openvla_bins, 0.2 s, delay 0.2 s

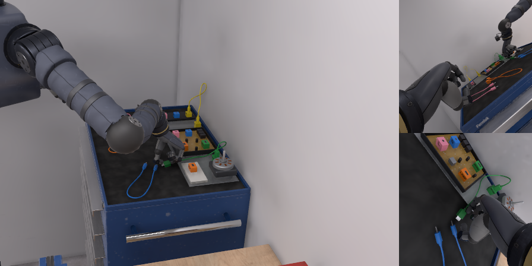R -111 109 1615, -18 95 27, 81 -1 58, 17, tips 17 25 107, 17 70 108, 6 43 75, -10 41 66, -21 39 60. L -473 -136 1811, 70 65 29, -71 61 35, 8, tips 17 -30 106, 18 -64 108, 6 -43 74, -10 -40 66, -21 -39 60. Base. Camera 841, 6 -89 -45

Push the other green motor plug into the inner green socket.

130 118 124 128 128 128 45 128 128 128 128 128 128 128 128 128 128 128 128 128 128 128 128 128 128 128 128 128 24 128 128 128 128 128 128 128 128 128 128 128 128 128 128 128 128 128 128
